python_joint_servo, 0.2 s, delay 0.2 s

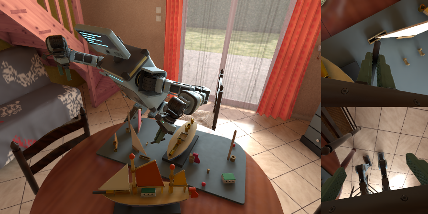R joints 144 26 -72 92 -69 115 -106, 476 -114 323, 0 0 -100, 0 -100 0, 110. L joints 137 123 -91 119 101 -75 -24, 322 564 125, 46 -17 -87, -33 -94 1, 10. Torso joints 291. Base. Camera 858 1113 779, -61 -60 -51, -71 70 1
right.servo_j([2.516, 0.446, -1.250, 1.605, -1.211, 2.008, -1.851])
right.gripper.move(0.110)
left.servo_j([2.396, 2.154, -1.581, 2.078, 1.763, -1.315, -0.418])
left.gripper.move(0.010)
torso.move(0.291)
base.move(0.000, 0.000, 0.000)

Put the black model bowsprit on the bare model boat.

left.servo_j([2.340, 1.980, -1.551, 1.852, 1.541, -1.238, 0.023])
left.gripper.move(0.000)
